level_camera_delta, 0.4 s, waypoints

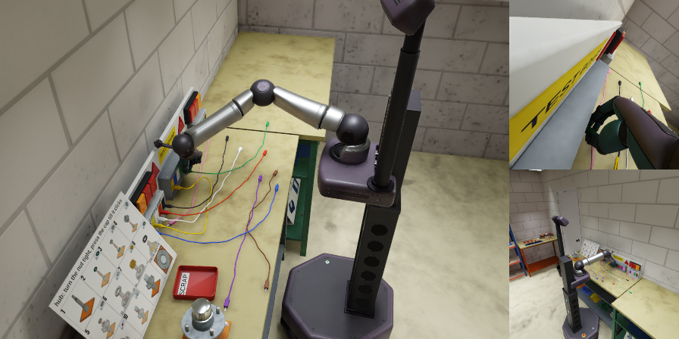R -270 1145 1449, -10 99 1, 18 0 98, 8, tips 15 35 125, 24 58 126, 7 58 126, -10 42 57, -22 41 52. Base. Camera 2070, 0 62 78, 100 0 0

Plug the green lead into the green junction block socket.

R488499502501500503492t507545473i495477488m498477487r500501499l500500499 B500500500
